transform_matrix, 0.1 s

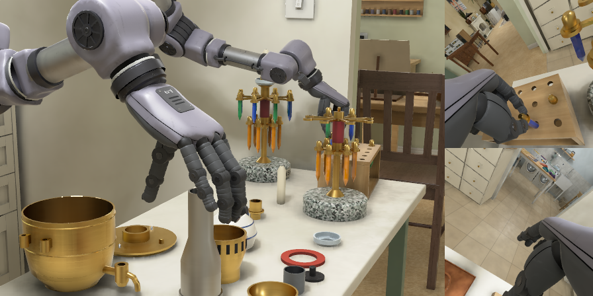R 600 -441 270, 0 0 -100, 100 0 0, 96, tips 15 -12 123, 26 105 124, 5 106 125, -16 106 122, -40 102 103. L 428 578 155, 0 0 -100, -85 -53 0, 0, tips 13 -35 124, 21 -56 125, 5 -44 69, -11 -40 62, -27 -38 56. Base. Camera 989 -1107 506, -45 86 -22, 88 47 1
right matrix: 0.000 1.000 0.000 0.600 1.000 0.000 0.000 -0.441 0.000 0.000 -1.000 0.270; gripper: 0.096; thumb: 0.015 -0.012 0.123; index: 0.026 0.105 0.124; middle: 0.005 0.106 0.125; ring: -0.016 0.106 0.122; little: -0.040 0.102 0.103
left matrix: 0.527 -0.850 0.000 0.428 -0.850 -0.527 0.005 0.578 -0.004 -0.002 -1.000 0.155; gripper: 0.000; thumb: 0.013 -0.035 0.124; index: 0.021 -0.056 0.125; middle: 0.005 -0.044 0.069; ring: -0.011 -0.040 0.062; little: -0.027 -0.038 0.056
base: 0.000 0.000 0.000

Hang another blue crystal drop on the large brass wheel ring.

right matrix: 0.000 1.000 0.000 0.600 1.000 0.000 0.000 -0.440 0.000 0.000 -1.000 0.270
left matrix: 0.534 -0.845 -0.001 0.426 -0.845 -0.534 0.003 0.575 -0.003 0.000 -1.000 0.195; thumb: 0.017 -0.048 0.120; index: 0.020 -0.044 0.120; middle: 0.005 -0.044 0.066; ring: -0.011 -0.040 0.059; little: -0.027 -0.038 0.054
